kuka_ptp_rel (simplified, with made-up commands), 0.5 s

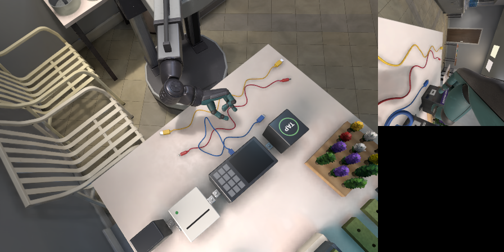R joints 26 91 118 62 -87 -152, 700 -110 105, 77 23 -60, -28 96 1, 13, tips 15 25 122, 15 70 123, 6 36 87, -8 32 78, -18 32 71. Torso joints 570. Base. Camera 953 -325 906, -34 8 -94, 49 87 -10

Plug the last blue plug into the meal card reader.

PTP_REL {A1 -0.97, A2 -0.96, A3 -11.8, A4 2.35, A5 6.45, A6 15.92}
GRIP(15.6)
SET_thumb({thumb_x 0.1, thumb_y -2.1, thumb_z 0.0})
SET_index({index_x 0.1, index_y 2.0, index_z -0.1})
